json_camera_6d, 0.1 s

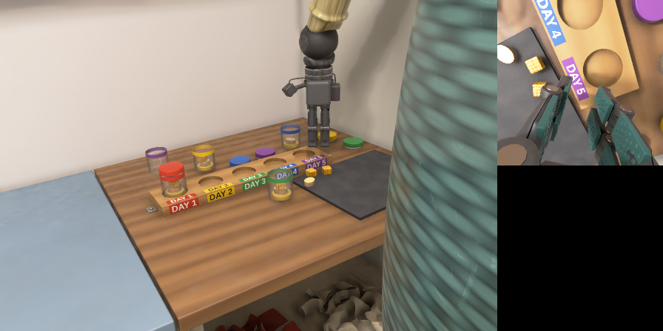R 173 -71 1055, 7 91 41, 17 -41 89, 31. Base. Camera 447, -8 -91 -40
{"arm": {"position": [0.173, -0.071, 1.055], "rotation": [-0.982, -0.009, 0.187, 0.173, -0.415, 0.893], "gripper": 0.031}, "base": [0.000, 0.000, 0.000]}

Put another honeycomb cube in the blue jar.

{"arm": {"position": [0.188, -0.050, 1.024], "rotation": [-0.997, 0.051, 0.052, 0.026, -0.410, 0.912], "gripper": 0.031}, "base": [0.000, 0.000, 0.000]}
